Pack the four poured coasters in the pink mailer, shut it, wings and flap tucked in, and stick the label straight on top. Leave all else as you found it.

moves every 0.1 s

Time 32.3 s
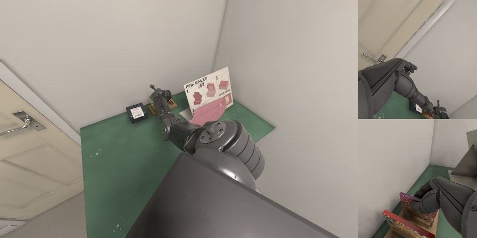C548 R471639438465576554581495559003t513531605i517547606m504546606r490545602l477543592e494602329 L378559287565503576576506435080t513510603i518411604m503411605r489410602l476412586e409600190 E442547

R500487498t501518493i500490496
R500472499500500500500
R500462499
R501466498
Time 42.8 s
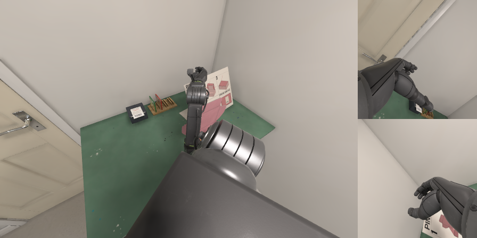C548 R514567392457513589589491544032t513517604i517562605m503562605r490562602l477564592e512626299 L378559287565503576576506435080t513510603i518411604m503411605r489410602l476412586e408600190 E442547

R433504513488514491500e444481513
R434513517487511490500e448480509
R439523520485508491500e458481507
R445531523485505491500
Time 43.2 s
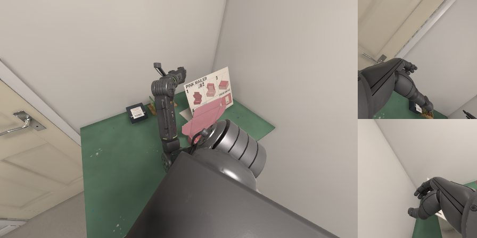C548 R492571397473530591594486532032t513517604i517562605m503562605r490562602l477564592e494620303 L378559287565503576576506435080t513510603i518411604m503411605r489410602l476412586e409600190 E442547

R452539526484501492500
R458545528484498493500
R464550530484496495500
R469553531484494496500
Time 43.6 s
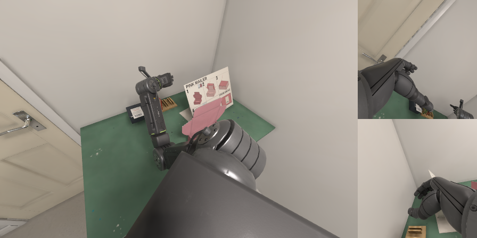C548 R476586406477548585593484534032t513517604i517562605m503562605r490562602l477564592e488615306 L378559287565503576576506435080t513510603i518411604m503411605r489410602l476412586e409600190 E442547

R474555531484493496500
R478557532484492497500
R482558532485490497500
R485559532485489498500
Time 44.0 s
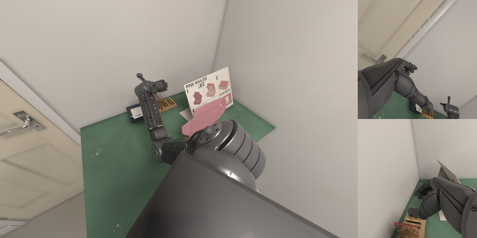C548 R467605417473564573589487544032t513517604i517562605m503562605r490562602l477564592e486612311 L378559287565503576576506435080t513510603i518411604m503411605r489410602l476412586e409600190 E442547

R487560532485488498500e510488528
R489560533485488499500e513485533
R493550527488490499500e512485530
R498531516492494500500
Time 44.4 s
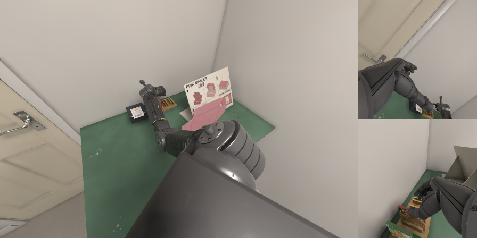C548 R462625427467575557582493557032t513517604i517562605m503562605r490562602l477564592e490607321 L378559287565503576576506435080t513510603i518411604m503411605r489410602l476412586e409600190 E442547

hold
R502503500
hold
hold
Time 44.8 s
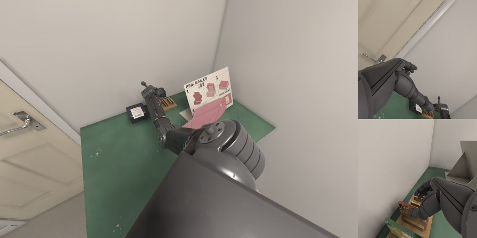C548 R462628429466577554581495559032t513517604i517562605m503562605r490562602l477564592e490606323 L379559287565503576576506435080t513510603i518411604m503411605r489410602l476412586e409600190 E442547

R499510502t500503500i500497500m500498500r500497500l500497500
R498520504t500505500i500495500m500495500r500495500l500495500
R496527506i500495500l500495500
R497528506t500504500i500495500m500495500r500495500l500495500
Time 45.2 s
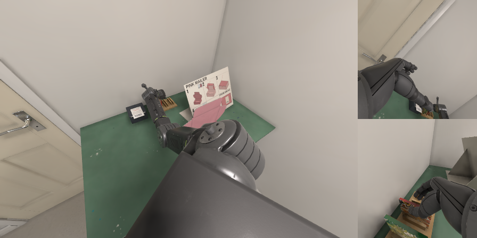C548 R461634430466577554581495559024t513521604i517557605m503558605r490558602l476559592e491605324 L378559287565503576576506435080t513510603i518411604m503411605r489410602l476412586e409600190 E442547

R498519504t500503500i500495500m500495500r500495500l500495500
R500510501t500503500i500495500m500495500r500495500l500495500
Rt500503500i500494500m500495500r500495500l500495500
Rt500503500i500494500m500495500r500495500l501495500
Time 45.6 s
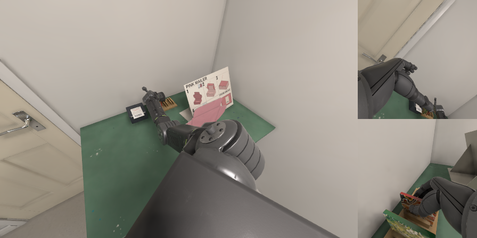C548 R460639431466577554581495559015t513524604i517551606m503552605r490552602l476553592e491603326 L379559287565503576576506435080t513510603i518411604m503411605r489410602l476412586e409600189 E442547

Rt500504500i500494500m500495500r500495500l501495500
Rt500504500i500494500m500495500r500495500l500495500
Rt500504500i500494499m500495500r500495500l500495500
Rt500499500i500498499m500495500r500495500l500495500
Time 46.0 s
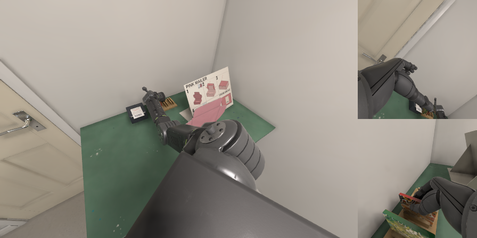C548 R460639431466577554581495559006t513527605i518545606m503546605r490545602l477547592e491603326 L378559287565503576576506435080t513510603i518411604m503411605r489410602l476412586e409600190 E442547

Rt500504499i500496499m500500499r500494500l500494500
Rt501512496i500494498m500500499
Rt502519493i499490496m500498498r500497499
R500498498t502519493m500497498r501496498
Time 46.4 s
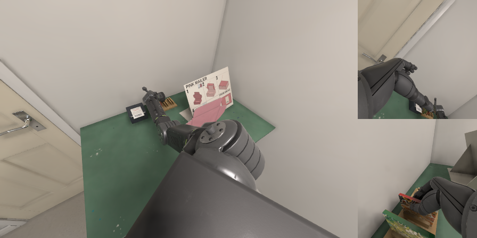C548 R460639431466577554581495559004t513528604i518544606m503545605r489542603l476542592e491603326 L378559287565503576576506435080t513510603i518411604m503411605r489410602l476412586e409600190 E442547

R500494499i499490496m500496498r501495498
R500487499m500497499l501499499
R501473499
R501462498
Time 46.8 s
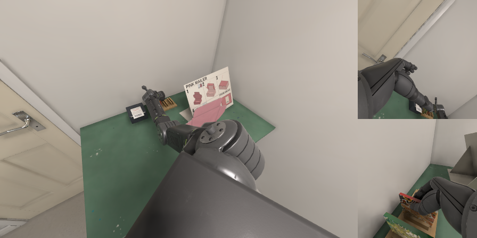C548 R460636431466577554581495559004t513528604i518544606m503544604r489542603l477541591e490603325 L379559287565503576576506435080t513510603i518411604m503411605r489410602l476412586e409600189 E442547

R501467498
R500480498l499501500
hold
hold
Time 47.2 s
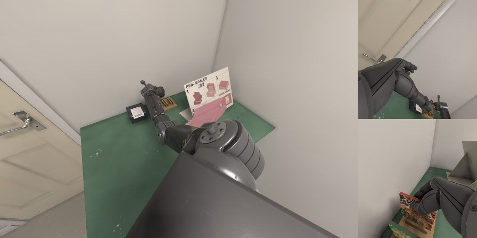C548 R460628432466577554581495559003t514529604i518545606m503544604r489541603l476541591e489603325 L379559287565503576576506435080t513510603i518411604m503411605r489410602l476412586e409600190 E442547

R501498499
hold
R503488491503502502500
R505471478509505506500t500517494i499488496r501496498l501500500e507520482
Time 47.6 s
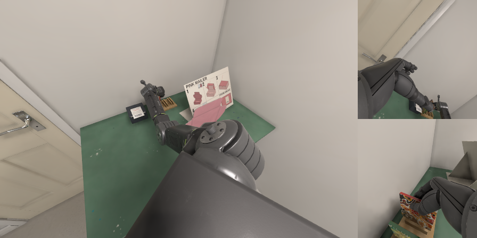C548 R460627431466576555581495559003t514529604i518545606m503544604r489541603l476542591e489603325 L379559287565503576576506435080t513510603i518411604m503411605r489410602l476412586e409600189 E442547

R508455465514507510500e510529471
R510446458517508513500
R512443456518508514500
R515443457518508514500
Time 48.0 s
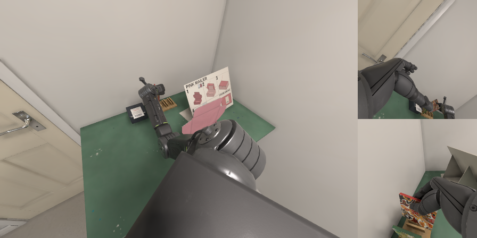C548 R463611420462561569586496551003t513528604i518544606m503544604r489541603l477542591e492613314 L379559287565503576576506435080t513510603i518411604m503411605r489410602l476412586e409600190 E442547

R518444458518507514500
R521446459518506514500
R526447460518504514500e507514475
R530448461517503514500e511514478
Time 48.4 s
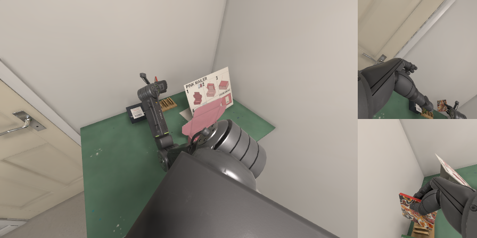C548 R470592407459540582589501545003t513528604i518544606m503543604r489541603l477542591e493619304 L378559287565503576576506435080t513510603i518411604m503411605r489410602l476412586e409600190 E442547

R536450462517500514500
R541453464517498514500e523514484
R549458468517496514500e542516493
R555464472516493513500e558516498
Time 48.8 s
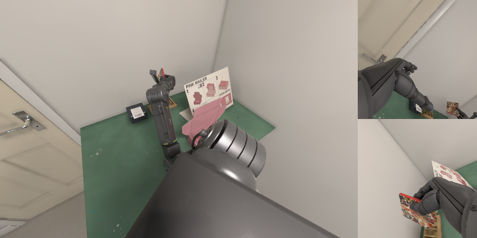C548 R482576395453516587588507547003t513528604i518544606m503543604r489541603l477542591e501623298 L378559287565503576576506435080t513510603i518411604m503411605r489410602l476412586e409600190 E442547

R562471477515489512500e574515500
R566477482513485510500e583510495
R570484486512482508500e592504487
R571491490510480506500e599494478
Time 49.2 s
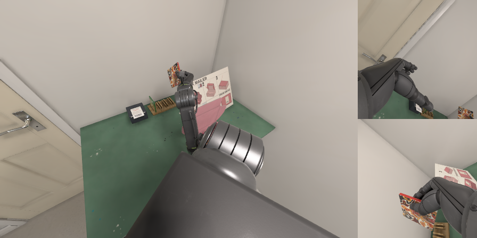C548 R502568389439497579579510561003t513528604i518544606m503543604r489541603l477542591e527627297 L378559287565503576576506435080t513510603i518411604m503411605r489410602l476412586e408600190 E442547

R572498494508479504500t499518493r501496498e606482468
R572503496506477503500
R572504493503477502500
R570503485499478502500
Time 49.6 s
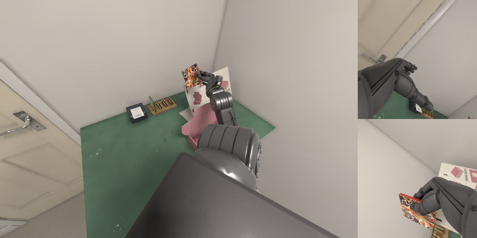C548 R525569387421490560560507580003t513528604i518544606m503543604r490541602l477542591e564618285 L378559287565503576576506435080t513510603i518411604m503411605r489410602l476412586e408600190 E442547

R563496472492483503500e589417445
R552488459486489503500e553436446
R543484450481493503500e519467451
R538487446479494503500e498492459
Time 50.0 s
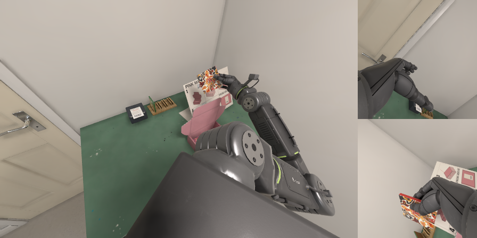C548 R544566376413494549547520586003t513528604i518544606m503543604r490541602l477542591e586596268 L378559287565503576576506435080t513510603i518411604m503411605r489410602l476412586e407600190 E442547

R536498449478493503500e489506469
R532511456477493502500e486512479
R524525464477493501500e486513488
R515536472476494499500e491507490
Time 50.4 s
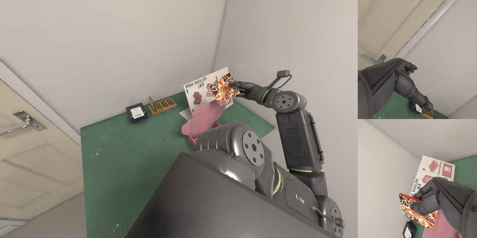C548 R555568361410504543541542581003t513528604i518544606m503543604r490541603l477542591e583597259 L378559287565503576576506435080t513510603i518411604m503411605r489410602l476412586e408600191 E442547

R506545479476495497500
R499551484476496496500
R494555487476497495500
R490557490476498494500
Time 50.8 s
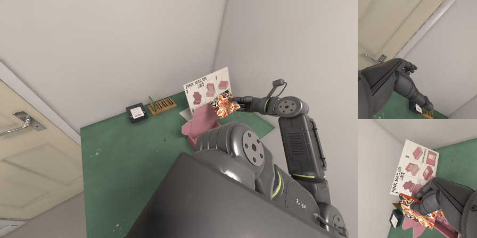C548 R556584355409518536539561569003t513528604i518544606m503543604r489541603l477542591e582597255 L378559287565503576576506435080t513510603i518411604m503411605r489410602l476412586e408600190 E442547

R486559493476498494500
R483561495476498494500e510489505
R481562497476498493500e511490511
R480563498476498493500
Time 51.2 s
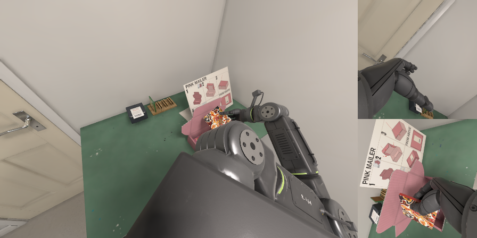C548 R551605353409532527542575551003t513528604i518544606m503543604r489541603l477542591e584594255 L378559287565503576576506435080t513510603i518411604m503411605r489410602l476412586e408600190 E442547

R479563499477499493500
R479563500479499493500
R482562502484499494500
R488560504
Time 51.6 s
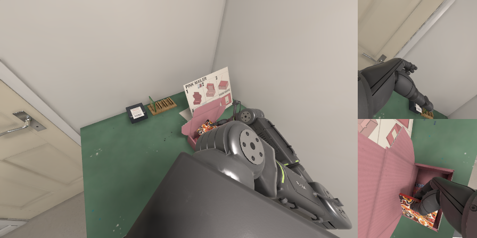C548 R544627353412544516547582533003t513528604i518544606m503543604r489541603l477542591e586595263 L378559287565503576576506435080t513510603i518411604m503411605r489410602l476412586e408600190 E442547

R494552504
R497541502m501499499r501494497
R499526500
R500513499
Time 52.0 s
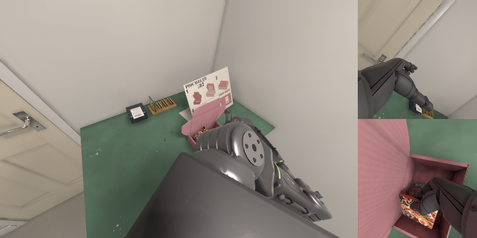C548 R542643354412546514548582531003t513528604i518544606m504544604r489541603l477542591e582600265 L378559287565503576576506435080t513510603i518411604m503411605r489410602l476412586e408600190 E442547

hold
hold
hold
R504502501501500498500t500514496i499492497m500499500r501495498
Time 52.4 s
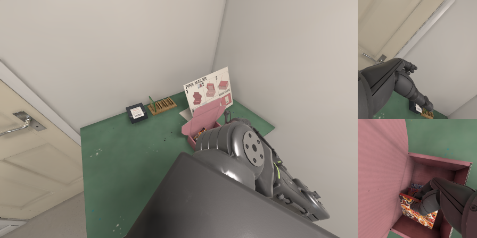C548 R542644354413546515549582531004t513528604i518544606m504544604r489541603l477542591e582601265 L378559287565503576576506435080t513510603i518411604m503411605r489410602l476412586e408600190 E442547

R507505503502500497500t500505499i500497499r500498499
R509508504503500495500t500499500i500501500m500501500r500501500
R510509505504501494500i500502501m500502500r500502500l500502500
R510508505505500492500t500500499i500504501m500503500r501502500l500503500
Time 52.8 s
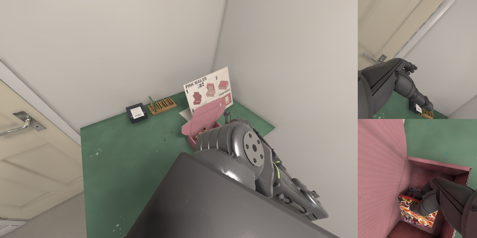C548 R545647356415551516553578533007t512525605i518545606m504545604r489543603l477543591e582601266 L378559287565503576576506435080t513510603i518411604m503411605r489410602l476412586e408600190 E442547

R510508505505500491500t500499499m500503500r500502500
R510507505506500490500t500495499i500507499m500506500r500505499l499507500
R510506505506501490500t500491500i500515499m500511501r500518500l500514500
R507504503505501493500t500494501i500517499m500510501r500515499l500512501
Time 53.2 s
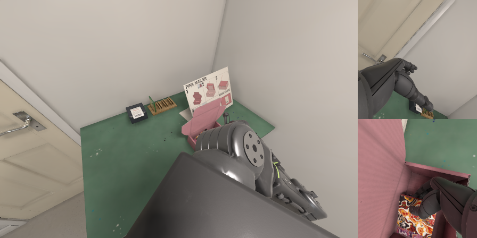C548 R548650358422559520561569538023t512520604i518556606m504554605r489555603l476554591e581602265 L378559287565503576576506435080t513510603i518411604m503411605r489410602l476412586e408600190 E442547

R504502501503500496500t500498501i500512498m500507501r501509499l500509500
Rt500501500i500503499l500505500
Ri500497500m499501500
Ri500496501
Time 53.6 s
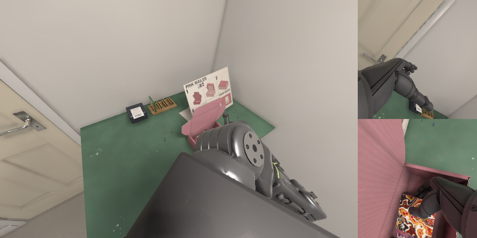C548 R549650358423560521563567539028t512520604i518562605m503559606r490559602l477561592e581602265 L378559287565503576576506435080t513510603i518411604m503411605r489410602l476412586e408600190 E442547

hold
Ri500498500m500500499
R501498499t500497500i500501500m500502499r500503500l500503500
R505494502499500501500m500503499
R510487504499500502500
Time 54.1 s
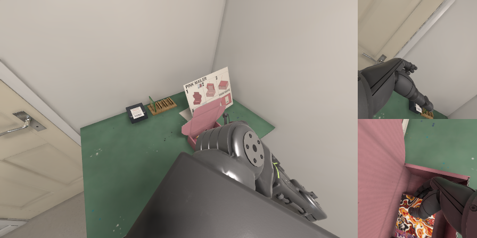C548 R549650359423560521563567539031t512518604i518561606m503562605r490561602l477563592e581602265 L378559287565503576576506435080t513510603i518411604m503411605r489410602l476412586e408600190 E442547

R512473503498500504500
R513460500497500506500
R513450500499500507500m501499500
R514446502503500507500
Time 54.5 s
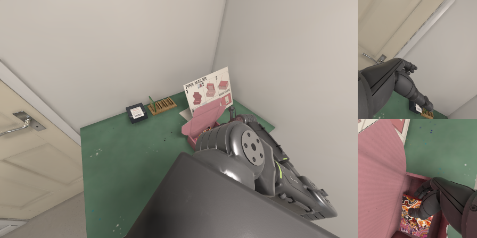C548 R553639359420556519559572537033t512517604i518561606m503563605r490562602l477564592e585597266 L378559287565503576576506435080t513510603i518411604m503411605r489410602l476412586e408600190 E442547

R517446509510501507500m500499500
R520447515517501506500
R522448519521501506500e496505496
R523448520523501505500e490515500
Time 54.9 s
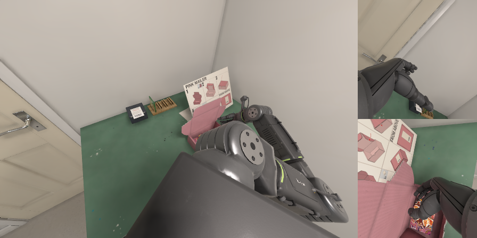C548 R559621364416547528554569547032t512517604i518561606m503562605r490562602l477564592e587595265 L378559287565503576576506435080t513510603i518411604m503411605r489410602l476412586e408600190 E442547

R522448521524502505500
R521448521524502505500
R518448521524502505500
R514448521524501505500
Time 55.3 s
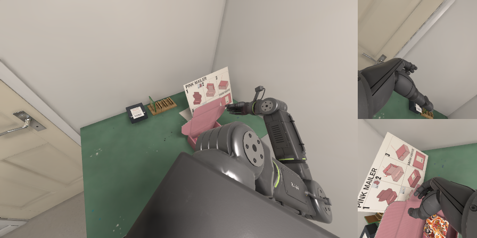C548 R565603372414533539552558563032t512517604i518561606m503562605r490562602l477564592e584599267 L378559287565503576576506435080t513510603i518411604m503411605r489410602l476412586e408600190 E442547

R502451521525501503500
R488455523525500502500
R476464524525500501500
R470471526524501500500
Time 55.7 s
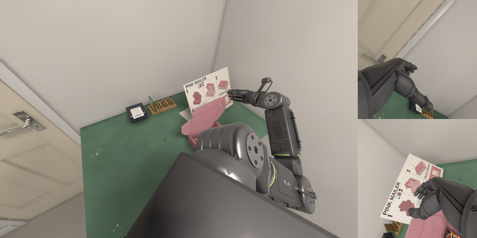C548 R563587380413519546550540577032t512517604i518561606m503562605r490562602l477564592e581603273 L378559287565503576576506435080t513510603i518411604m503411605r489410602l476412586e408600190 E442547

R463477525523504499500e481521519
R455478523522507499500e478522519
R445478517519510498500e469528521
R437478511516512497500e455536526
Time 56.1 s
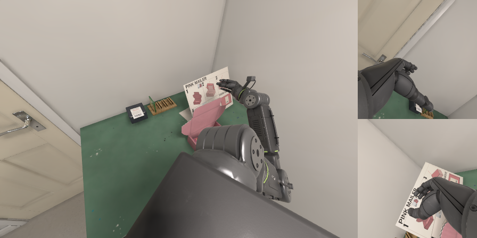C548 R549580388417508555555519581032t512517604i518561606m503562605r490562602l477564592e574610280 L378559287565503576576506435080t513510603i518411604m503411605r489410602l476412586e408600190 E442547

R433479505512514495500e440540531
R431480501509516495500e428538533
R431482498506517495500e421532533
R432484497504518495500e418524530
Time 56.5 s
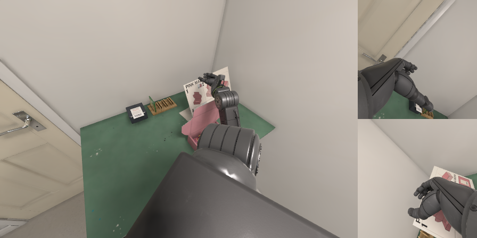C548 R526574390428505569569506572032t512517604i518561606m503562605r490562602l477564592e553623290 L378559287565503576576505435080t513510603i518411604m503411605r489410602l476412586e408600190 E442547

R432487497502517494500e425515528
R431491497501517493500e438506527
R431496499499515493500e443501524
R431501501498514492500e440498519
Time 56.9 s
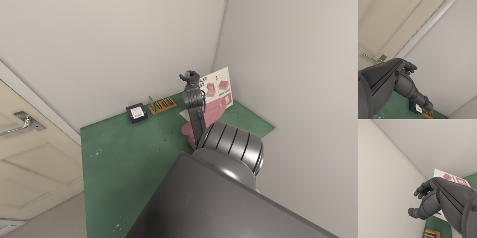C548 R504571390443509582582500557032t512517604i518561606m503562605r490562602l477564592e530627299 L378559287565503576576506435080t513510603i518411604m503411605r489410602l476412586e408600190 E442547

R432508505496513492500e436495513
R433514508494511491500e433492506
R436522511491509490500e441489504
R440528515489506489500e450487505
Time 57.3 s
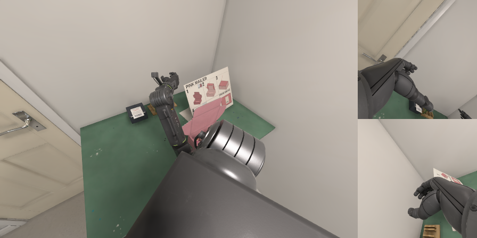C548 R482575393457520588589495545032t512517604i518561606m503562605r490562602l477564592e509625302 L378559287565503576576506435080t513510603i518411604m503411605r489410602l476412586e408600190 E442547

R446535519487504489500e461486508
R453540523486502490500e469486511
R460546526484500491500e475486514
R466550529483498491500e480485516
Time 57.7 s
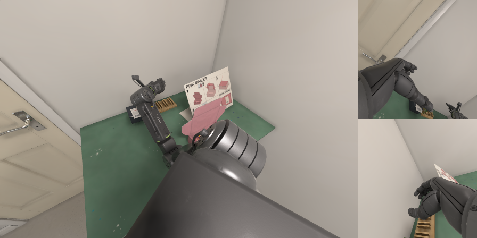C548 R465589400464538585590490542032t512517604i518561606m503562605r490562602l477564592e497620305 L378559287565503576576506435080t513510603i518411604m503411605r489410602l476412586e409600190 E442547

R472553531481496491500e484485519
R477554532481495491500e487484521
R482556533481493492500e490483524
R486557534481492492500
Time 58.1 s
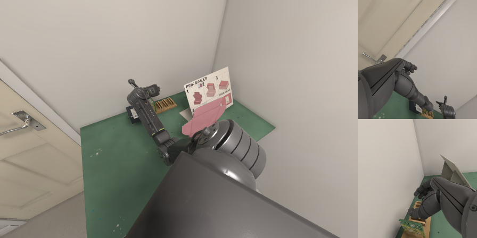C548 R455607410466558574587490548032t512517604i518561606m503562605r490562602l477564592e492615311 L378558287565503576576506435080t513510603i518411604m503411605r489410602l476412586e409600190 E442547

R489558535480492493500
R492556534481491493500
R496541525485493495500
R500523513
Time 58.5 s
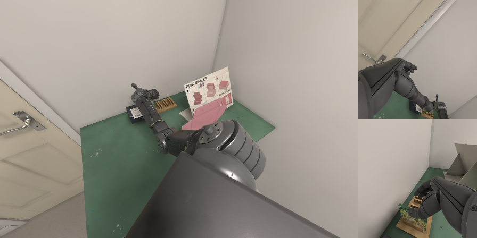C548 R451626421466575557581493558032t512517604i518561606m503562605r490562602l477564592e490607320 L378559287565503576576506435080t513510603i518411604m503411605r489410602l476412586e409600189 E442547

hold
hold
hold
hold
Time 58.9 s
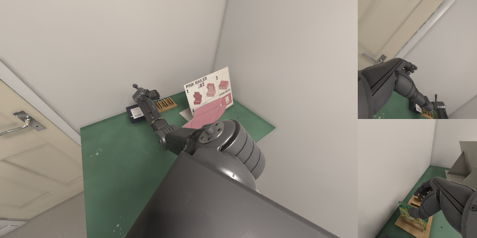C548 R451628422466577554580494559032t512517604i518561606m503562605r490562602l477564592e490607322 L379559287565503576576506435080t513510603i518411604m503411605r489410602l476412586e409600190 E442547

R499510502t500504501i500494500m500496501r500496500l500495500
R498520504
R497528506t500505500i500494500m500495500r500496500l500495500
R497528505t500506500i500494500m500494500r500496500l500495500
